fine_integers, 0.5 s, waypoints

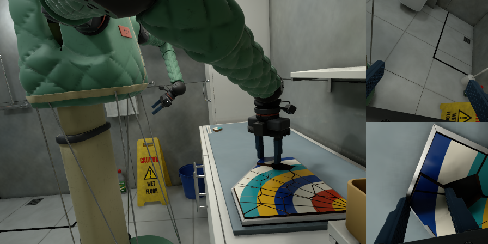R 630 -230 44, 1 1 -100, 69 -73 0, 48. L 64 433 122, -82 -14 -55, -29 94 20, 110. Camera 515 -878 305, -20 96 -20, 98 18 -11
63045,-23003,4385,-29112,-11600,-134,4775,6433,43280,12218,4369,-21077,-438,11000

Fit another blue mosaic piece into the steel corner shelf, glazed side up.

63040,-22987,3803,-29223,-11480,-16,3821,6429,43290,12216,4371,-21077,-436,11000
